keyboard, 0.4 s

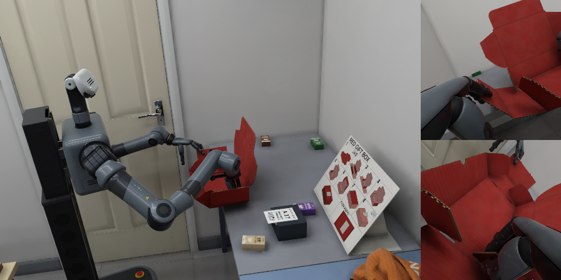R 28 948 1406, 20 97 -14, -11 16 98, 0, tips 18 37 122, 24 51 124, 6 53 124, -13 52 120. L -167 929 1751, 39 88 -27, -92 36 -15, 96, tips 17 13 122, 29 -104 124, 6 -103 125, -18 -107 121. Base. Camera 1770, -4 43 90, 100 8 0

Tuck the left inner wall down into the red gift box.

L> a41 r4 s7 index 0 -1 -1 middle 0 -3 -1
